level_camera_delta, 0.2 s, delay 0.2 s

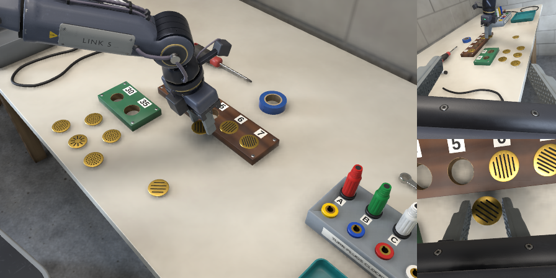R -22 551 579, 20 97 17, 65 0 -76, 39. L -593 394 825, 91 7 -42, -42 30 -86, 110. Camera 1398, -1 72 69, 100 2 0

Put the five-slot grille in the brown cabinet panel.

R486492533500508500491 L500500501
